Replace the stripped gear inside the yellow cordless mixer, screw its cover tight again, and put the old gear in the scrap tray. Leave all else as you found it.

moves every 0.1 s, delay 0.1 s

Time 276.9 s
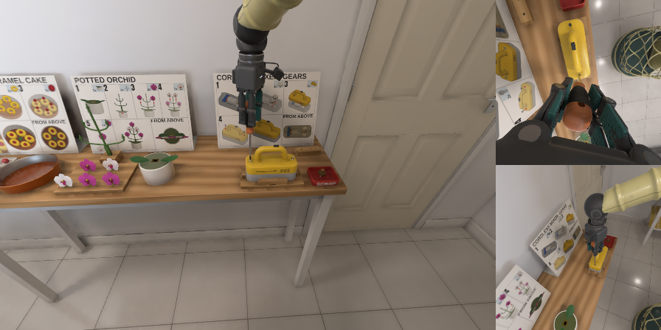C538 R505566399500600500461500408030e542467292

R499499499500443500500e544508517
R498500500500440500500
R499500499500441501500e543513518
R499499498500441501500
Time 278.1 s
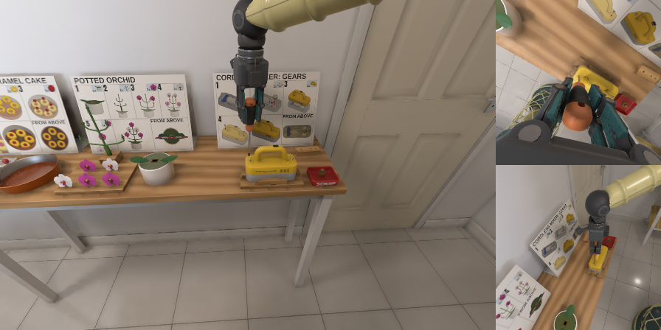C538 R504565398500600500588500548030e585486312

R501500500501442500500e522525516
R501500500501443500500
R501500499501444500500e518524515
R500500500500444500500
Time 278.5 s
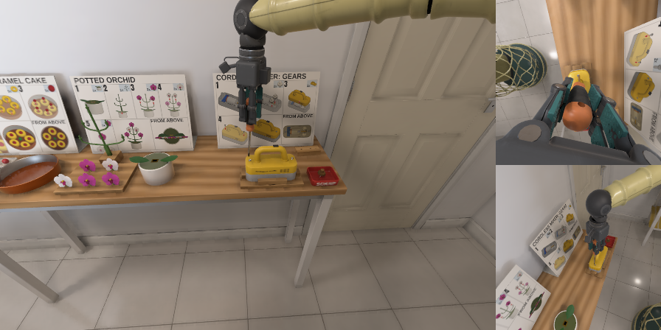C538 R505565398500600500520500598030e594497318

R501500500500445500500e513524514
R501500500501445500500
R501500500501446500500e511522511
R500499500501446500500
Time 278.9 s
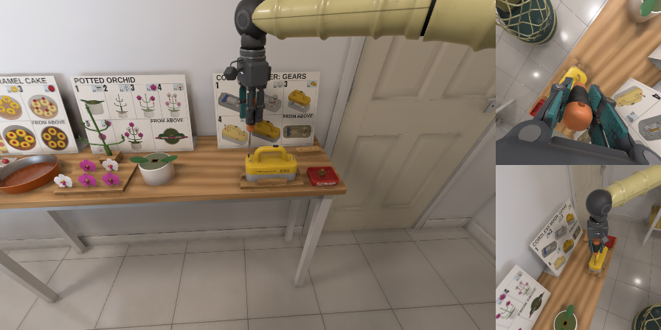C537 R505565398500600500434500575030e600506323

R500500501500446500500e508522511
R501500501500455500500
R501501500500477500500
hold
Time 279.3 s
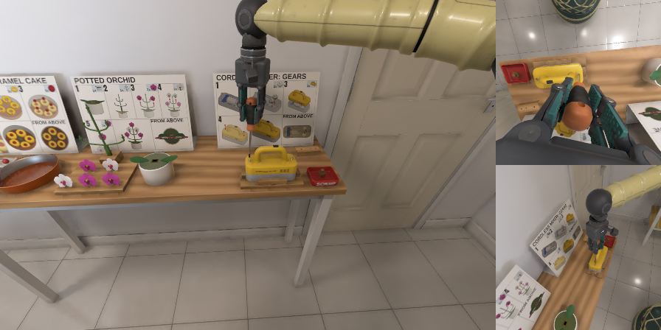C538 R505565398500600500403500524030e602513326

R499499499
hold
R500501501
R500505502
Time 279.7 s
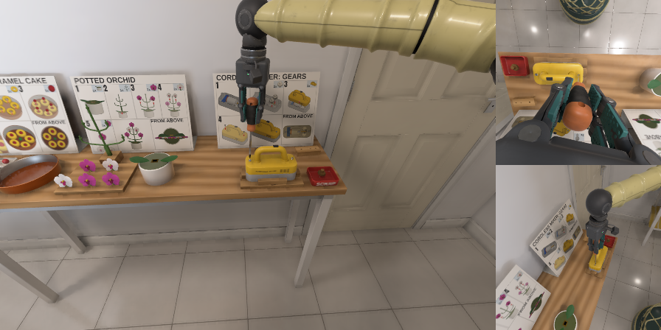C538 R505565398500600500403500523030e602513327

R500508502
R501511501
R501509500500510500500e502502501
R500505499500531500500e499493496
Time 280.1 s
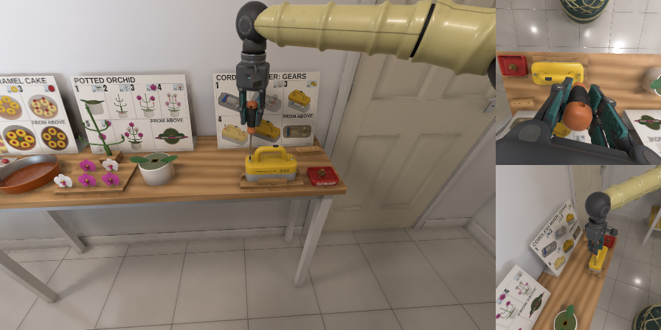C537 R506569399500600500404500529030e602514327

R499505499499548500500e495485492
R499504498499554499500e493481490
R498504498499555499500e492479489
R498504499499555500500e490478489
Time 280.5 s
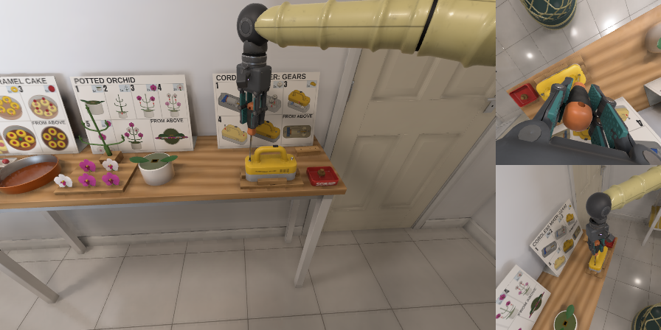C537 R506569398500600500441500581030e600506323

R498504499499555500500e488478488
R497504499500556500500e487477487
R497504499500558500500e485476487
R497504500500558500500e482476486
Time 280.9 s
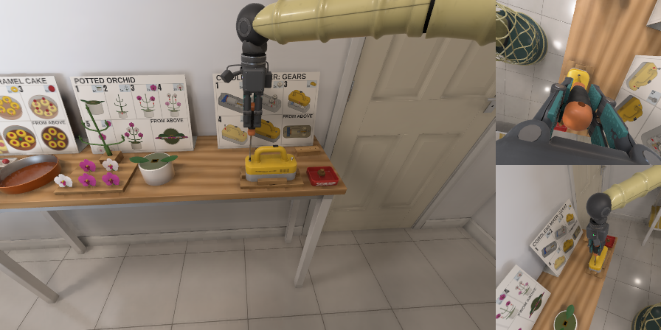C537 R506569398500600500520501598030e594496318

R497505500499558500500e479476486
R497505501499559500500e477476485
R497505501500559499500e474476485
R497505501500560499500e472477484
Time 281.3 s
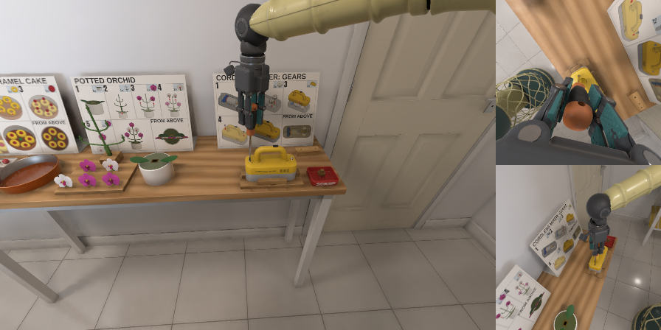C537 R505569398499600499587501549030e584486312

R498505502500561500500e469476483
R498505502500561500500e466477483
R498505502500561500500e464478483
R499505502500560500500e462480482
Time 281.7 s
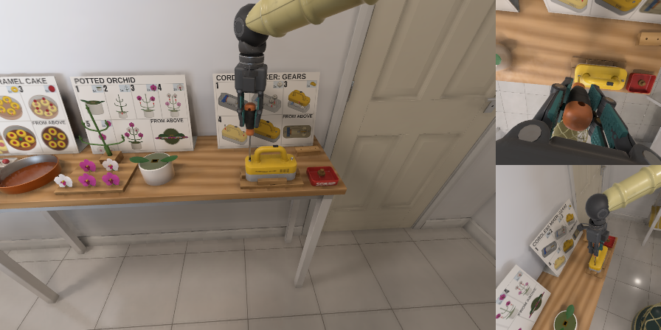C537 R505569398500600499593500462030e571476305

R500506502500561500500e459482481
R500506501500562499500e457484481
R499506501500562499500e454486482
R499506501500552499500e459490485
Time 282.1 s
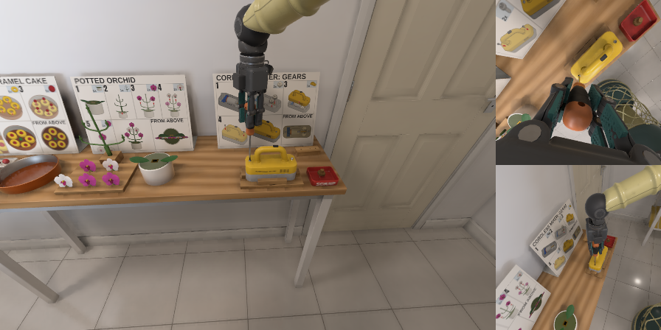C537 R505568399499600499529500404030e554470298

R500500501500477500500e516505507
hold
hold
hold
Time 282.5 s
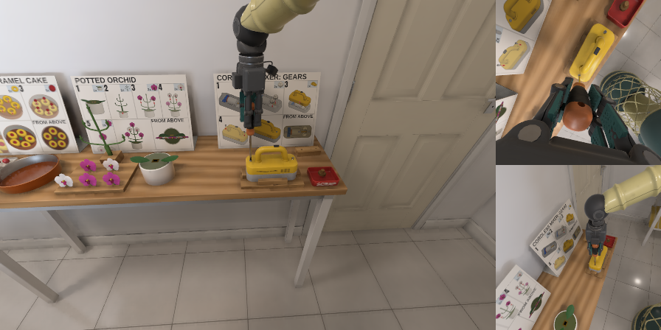C538 R505568399498600498537499407030e558471299

hold
R498500500501511499500
R500500501501522501500
R500500500501521501500
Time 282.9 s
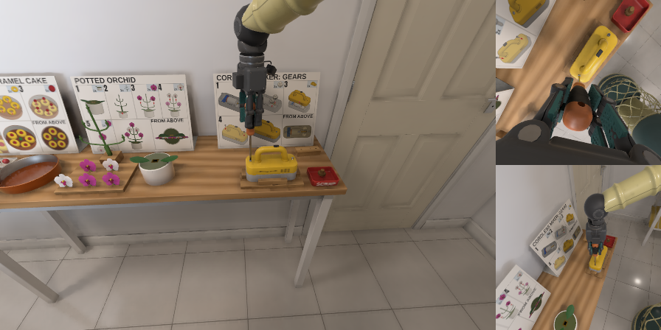C538 R505568399499600498522499403030e554470298

R499500500501515500500
hold
hold
R500501500500502501500
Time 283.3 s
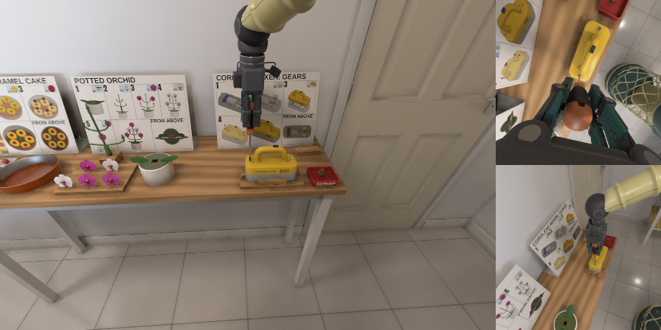C537 R505568399499600500511500401030e551469296

Re504501501
hold
hold
R499501500500508500500
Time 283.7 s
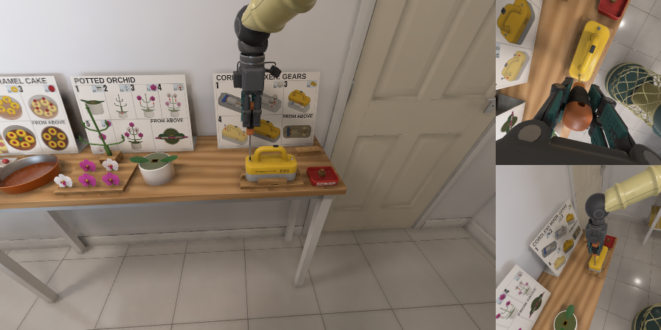C537 R505568399499600500510500401030e552469297

R499501500500515500500
R499501500500516501500
R499501500501513501500
R499501500501508501500
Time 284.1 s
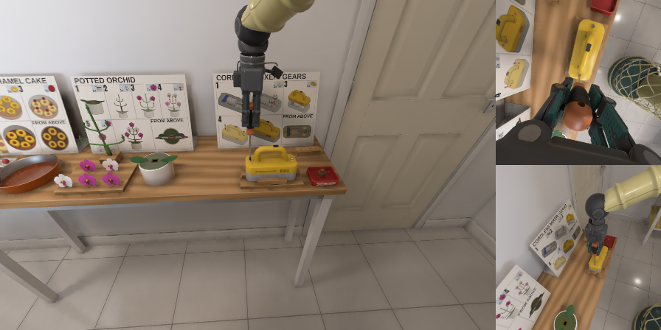C537 R505568399499600500492500400030e548468295

hold
hold
hold
R499500500500494501500
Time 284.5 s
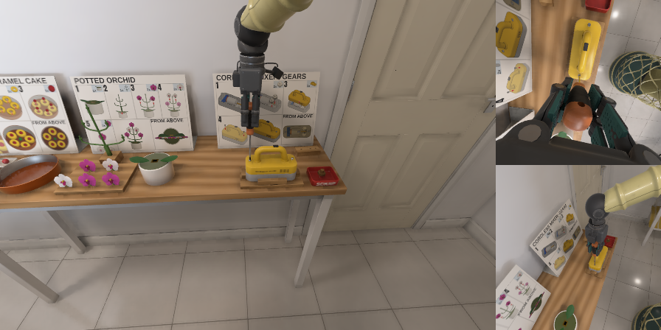C537 R505568399499600500490500400030e547468295

R499499500500487501500e514502505
R500497500500490501500
R500495500
R499492499
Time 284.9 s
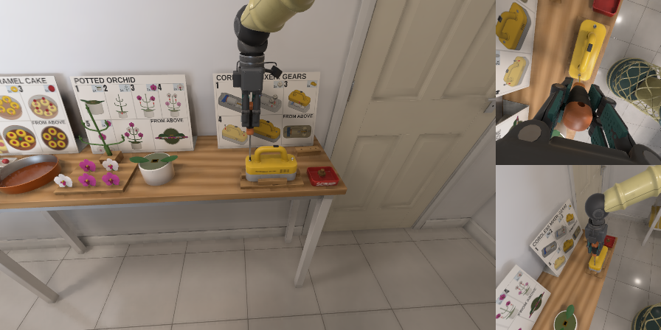C538 R505568399498600500502500400030e551468296

R499492499
R500495500
hold
hold
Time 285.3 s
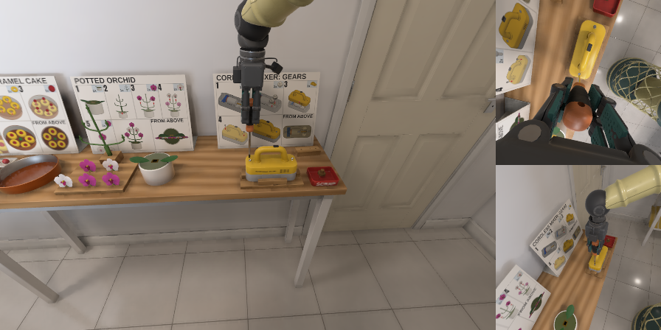C537 R505565399498600500502500400030e551468295

hold
R501495498501494498500
R502492495502485497500
R503494489502468498500e525499498
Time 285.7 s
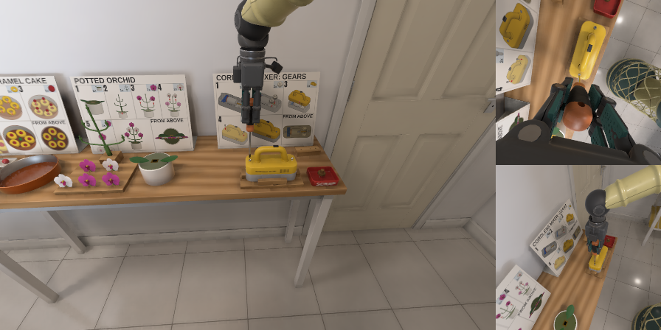C538 R505564398500600501509501400030e552467294

R505498485501453499500e542503503
R509500485500446499500e548507507
R510499487499444499500e548511510
R511498491499444499500e547515512
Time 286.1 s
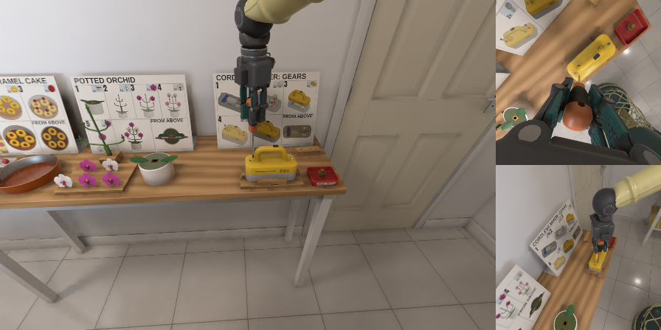C538 R508564392501600502571501429030e570469295

R514499495500444499500e546519514
R517500499500445499500e545522514
R518499500500444499500e543525515
R518499501500444499500e541526514
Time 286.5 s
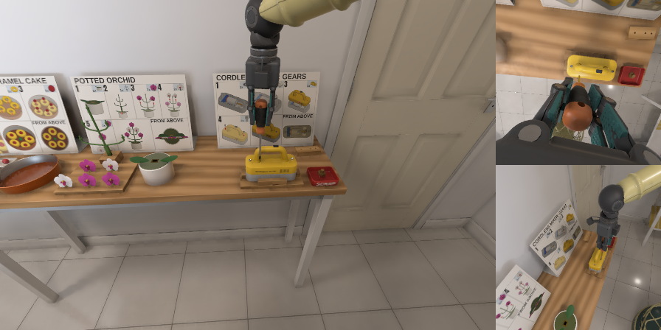C538 R514563391501600502600499505030e590478300

R518500501500444499500e538526513
R519500501500444499500e535526512
R518500500500445499500e532526510
R518499500500446499500e530526509
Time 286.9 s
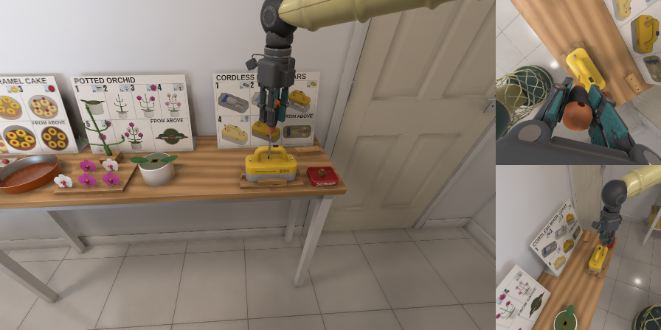C538 R522563391501600502563498578030e606490305

R518499501500446498500e527526508
R518499501500446499500e525525507
R517500501500447499500e523524506
R517499501500447499500e522524505
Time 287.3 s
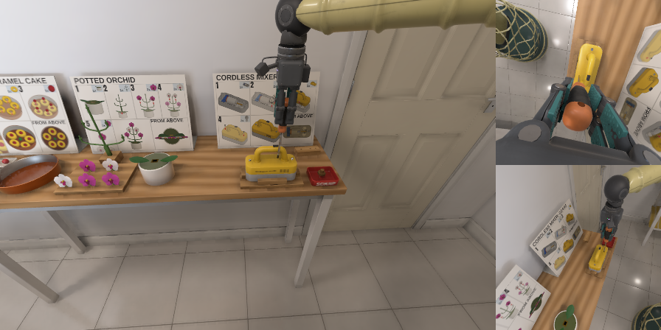C538 R530563391500600501487499599030e618500307

R516500500500448499500e520523505
R516500502500449499500e518522504
R514500503500449499500e515521505
R512501506500449499500e511521507
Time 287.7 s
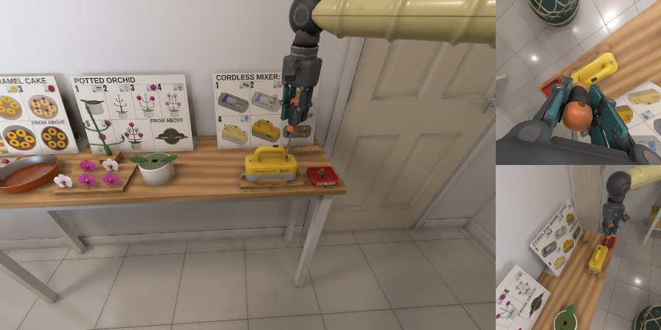C537 R538563392500600501416500554030e626510309

R509501509500449499500e507520509
R507502512501450499500e504519510
R504502514501450499500e501519512
R502503514500453499500e499517512
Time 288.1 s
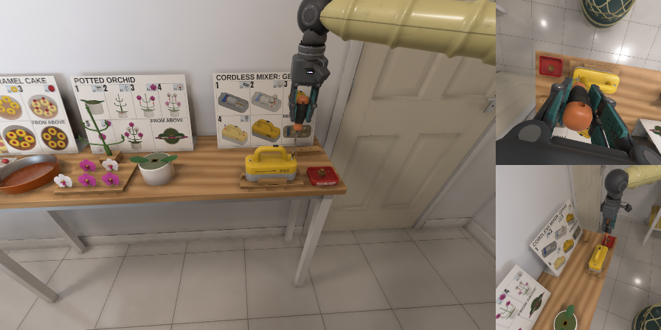C538 R541563395501600501400501491030e628519314

R501502511500465499500e498512509
R500501506500478499500e499507505
R501500502501489500500
R500500501
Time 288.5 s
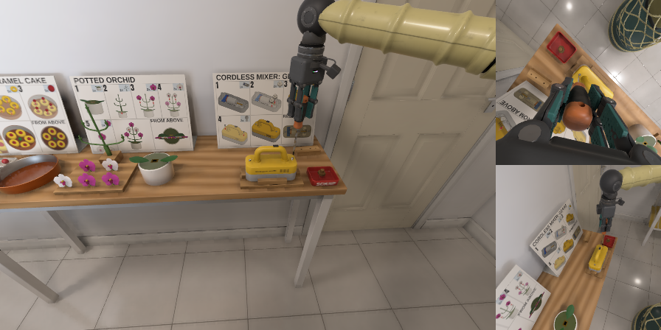C538 R541564399501600501415501447030e627523316

hold
hold
hold
hold
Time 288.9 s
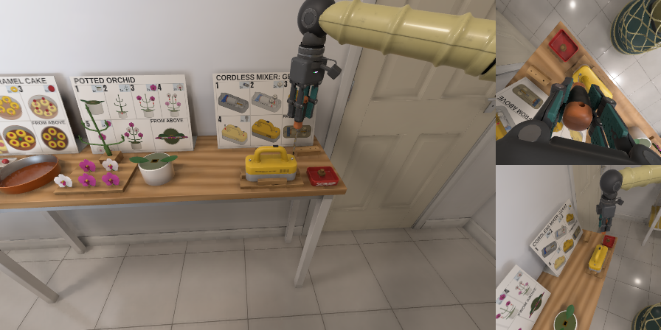C538 R542564400500600502415501447030e628523316

R499503500
R498507500499500500500
R498510500
R499510500500503500500
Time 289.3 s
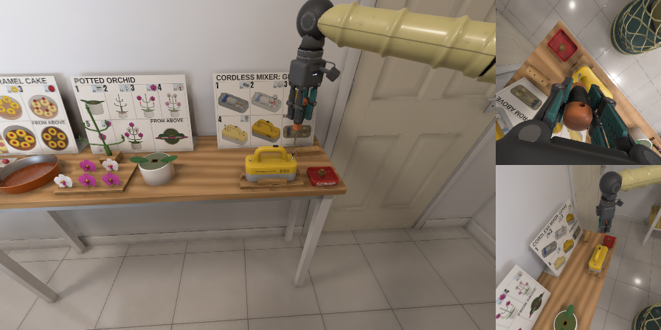C538 R541567400501600500415501447030e627524317

R500506499500521500500e500497498
R500504499501541500500e500491495
R500504500500551500500e498488494
R500504500500553501500e497486493
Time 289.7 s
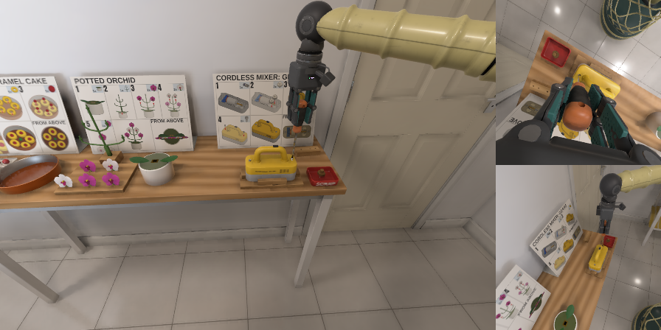C537 R541568399501600501400501494030e627520316

R500504499500553501500e498486492
R499504499500553501500e497486493
R498505499500553501500e495484493
R497504499500553501500e494483492
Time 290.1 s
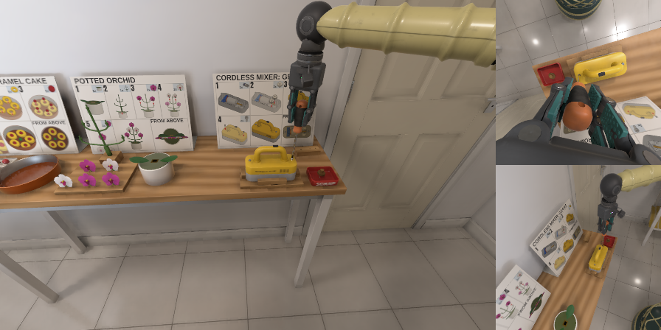C537 R542568399501600501425501566030e625513312

R497504499500554501500e494483492
R497504499500555502500e493482492
R497504500501555502500e492482491
R497504500501555502500e491482491
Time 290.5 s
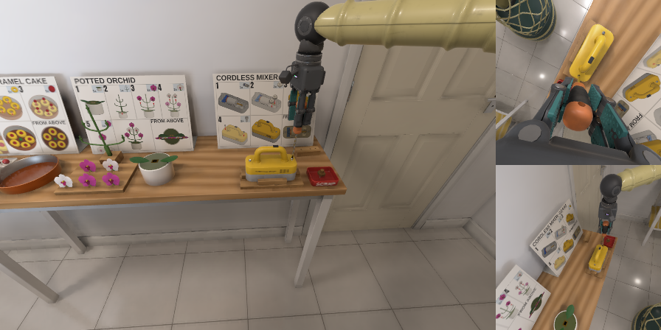C537 R541568398502600501496499600030e621505309

R497504501500555502500e489481492
R498504501500556501500e487480491
R498504501500557501500e485480491
R498504501500558501500e483479490
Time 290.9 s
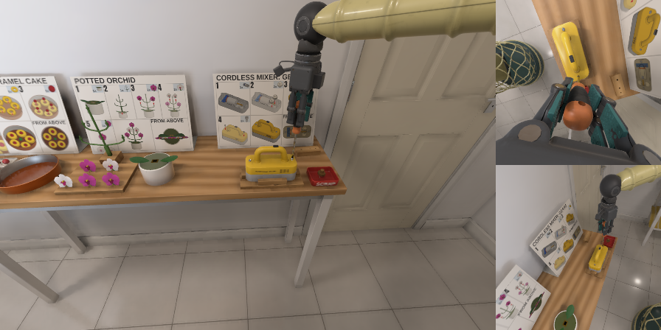C537 R540568399501600501578499562030e614496305

R498504501500558501500e481478490
R498504501500557501500e479477490
R498504501500558501500e477477490
R499504501500554501500e477480491
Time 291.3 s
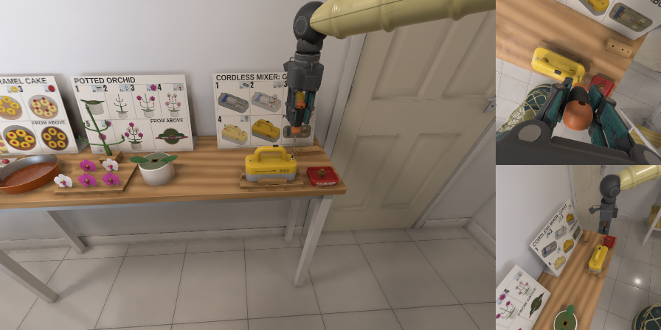C537 R540568399502600501600499493030e605486301

R499504501500540501500
R499504501500527501500
R499504501500521501500
R499504501500520502500
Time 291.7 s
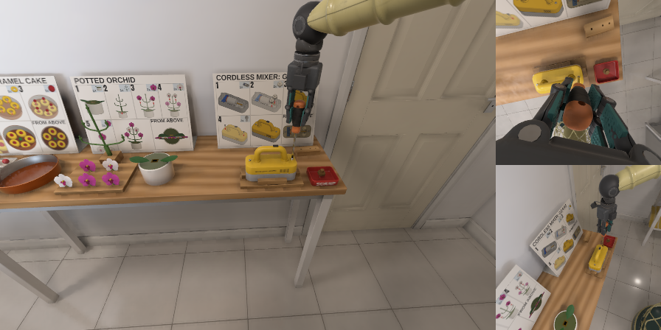C537 R541568399502600500583499445030e598480299

R498504500501520502500e494495497
R498504500501525501500e490493496
R498504501500540502500e480487493
R498502501500546502500e474484491
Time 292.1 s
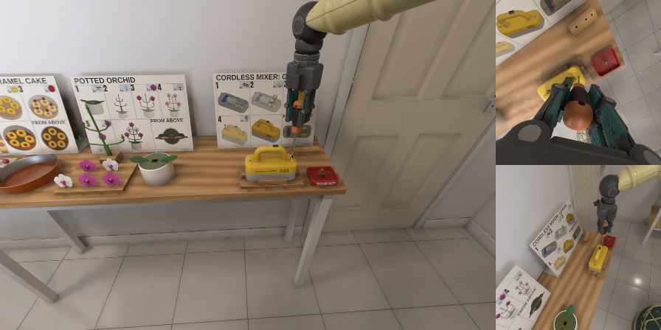C537 R541568399502600500549499413030e591476297

R497495501501530501500
R497489501501503501500
R498489500501472502500e522509503
R500496499500455501500e531517509
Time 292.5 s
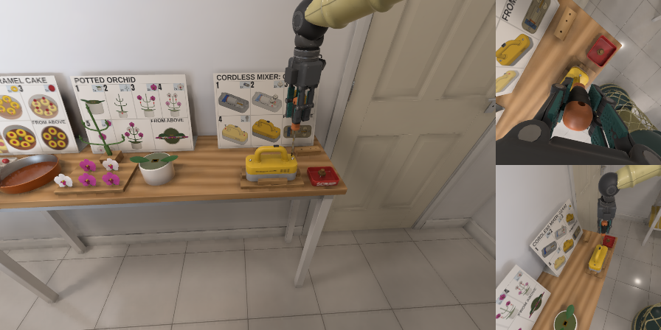C537 R540564399501600501550501414030e590474295

R501500500500461500500e524515509
R499500500500474499500
R498499499500480499500
R499499499500480499500e512509505
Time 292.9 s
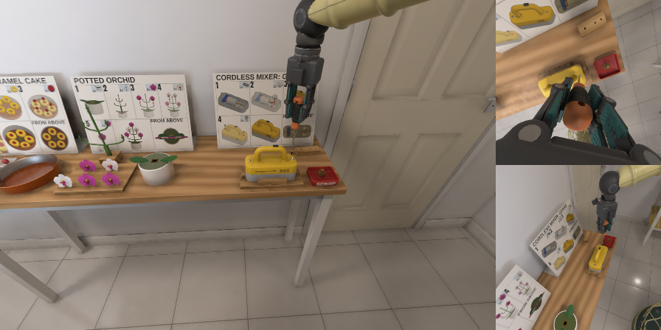C537 R540564399501600501584500445030e598479297

R501500500500480500500
R501501500500481500500
R499500499500481500500
R498499499500481500500
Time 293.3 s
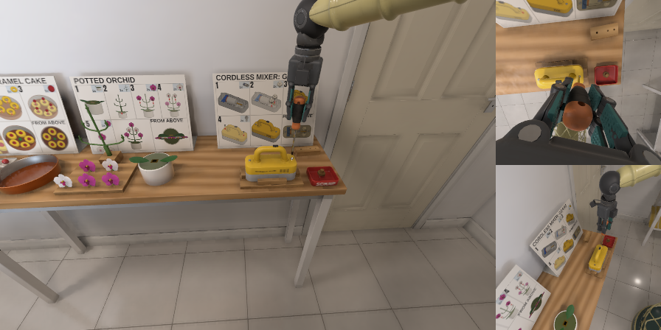C537 R540565399501600501596500472030e602483299

R500500500500481500500
R501500499500481500500e511510505
R500499499500481499500
R500500499500478499500
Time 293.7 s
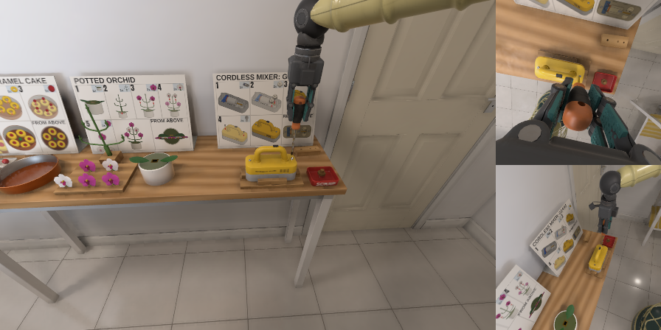C537 R540565399501600501600499501030e606486301

R499499499500465500500e514515507
R501499499500452500500
R502500500500445499500e520524511
R501500499500443499500
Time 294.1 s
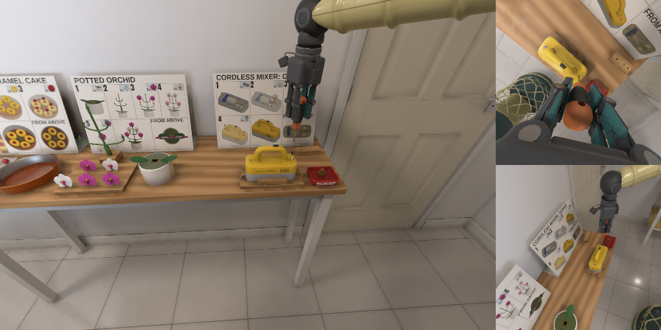C537 R540564399501600501579499562030e613493304

R499500499500443499500e517523511
R500500499500445499500
R501501500500446499500e513521510
R501500500500445500500
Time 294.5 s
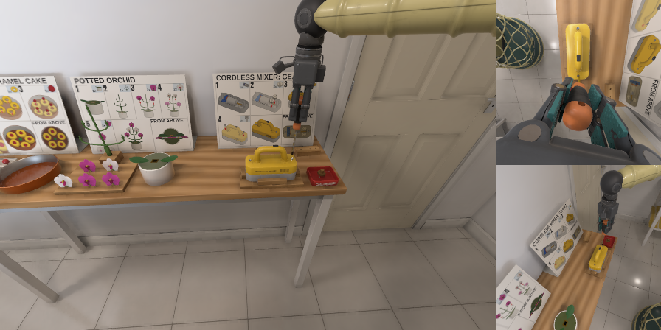C537 R540565398501600501507499600030e620503308

R501500500500445500500e511521508
R501500500500446499500
R501500500500446499500e508520509
R500499500500446499500
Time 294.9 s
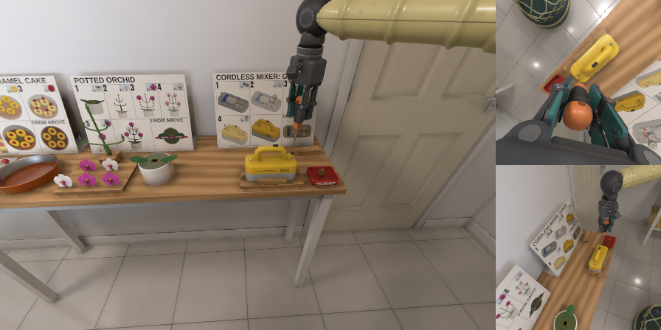C538 R541564398501600501432500574030e624511311

R501500500500445499500e507519508
R500500501501446499500
R500500501500448500500e505517508
R500500501500448500500
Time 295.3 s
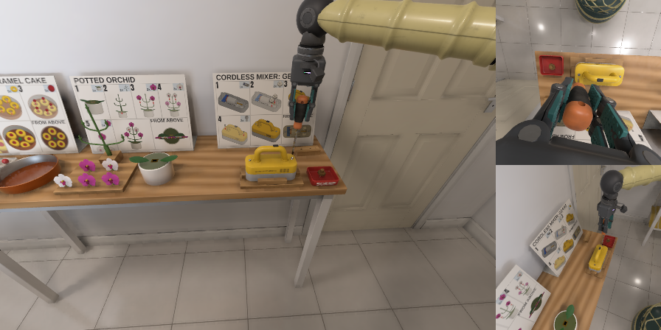C537 R541564399501600501400501502030e627519315

R500500501500448499500e503516507
R500500500500458499500
R499500500500478499500
R499499500500494500500
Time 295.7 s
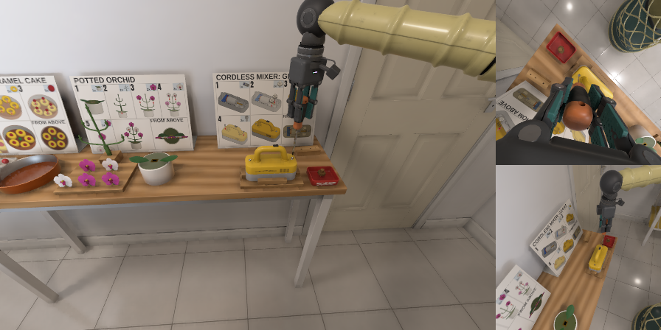C538 R541564399501600501415501447030e627523317

hold
hold
R500503500
R500506500
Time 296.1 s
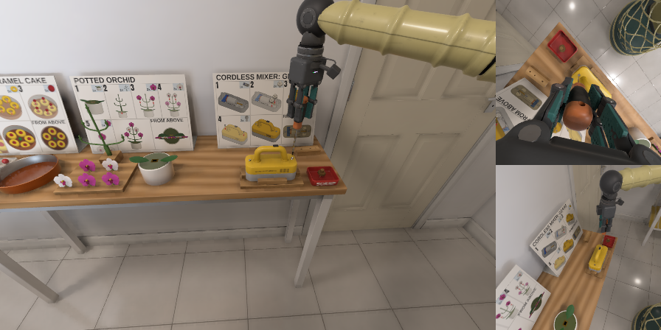C538 R541565399501600501415501447030e627523317

R500509500
R500510500500503500500
R500506499500521500500e501499499
R499503499500541501500e500494497
